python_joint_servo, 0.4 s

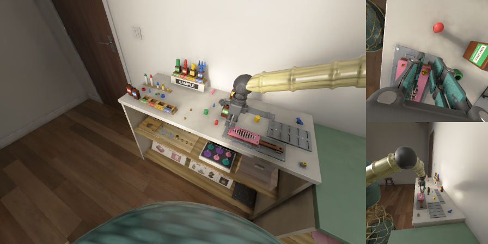R joints 121 37 49 111 -73 -63 -10, 697 -155 52, 1 0 -100, 94 -33 1, 22. Torso joints 592. Base. Head 10 45. Camera 130 13 593, 69 12 -71, 17 -99 0
arm.servo_j([2.116, 0.646, 0.848, 1.936, -1.273, -1.093, -0.177])
arm.gripper.move(0.022)
torso.move(0.592)
base.move(0.000, 0.000, 0.000)
head.move(0.168, 0.791)

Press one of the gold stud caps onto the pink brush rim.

arm.servo_j([2.127, 0.650, 0.854, 1.936, -1.262, -1.105, -0.183])
torso.move(0.591)
